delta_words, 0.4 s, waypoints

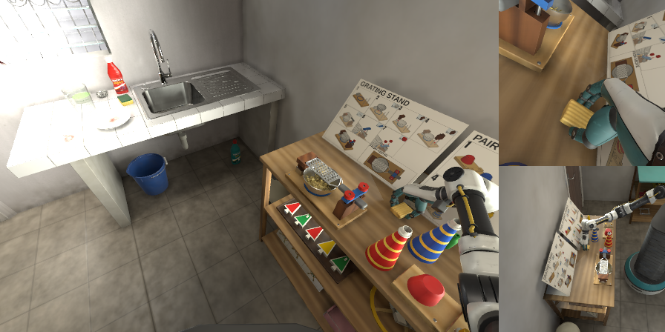R 526 634 430, -4 100 -2, -37 0 93, 37, tips 15 19 124, 24 71 125, 6 71 125, -10 43 56, -22 42 51. Base. Head -1 43. Camera 657, 0 70 71, 100 0 0

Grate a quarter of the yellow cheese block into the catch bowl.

R left 1 down 1 tipaway 0 open 2t500498500i500502500m500502500r500499500l500500500 B500500500 E497500
